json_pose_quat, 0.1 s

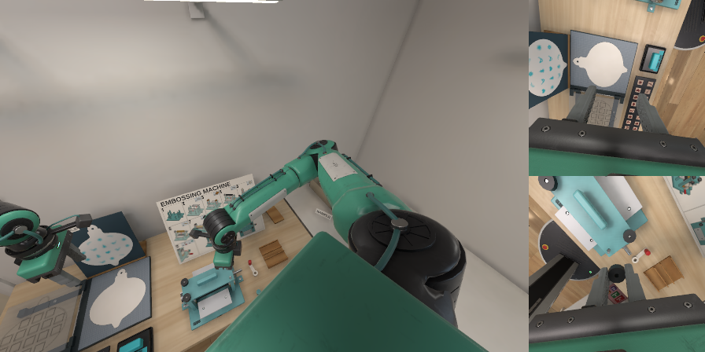R 398 -168 217, 0 0 -100, 70 -72 0, 23. L 608 158 333, 0 0 -100, -95 31 0, 59. Base. Camera 117 -59 844, 54 -52 -66, -69 -73 0
{"right": {"position": [0.398, -0.168, 0.217], "rotation": [0.000, -0.927, -0.375, -0.003], "gripper": 0.023}, "left": {"position": [0.608, 0.158, 0.333], "rotation": [0.001, -0.588, 0.808, -0.001], "gripper": 0.059}, "base": [0.000, 0.000, 0.000]}

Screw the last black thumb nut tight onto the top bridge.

{"right": {"position": [0.393, -0.157, 0.206], "rotation": [0.001, -0.893, -0.451, -0.002], "gripper": 0.000}, "base": [0.000, 0.000, 0.001]}
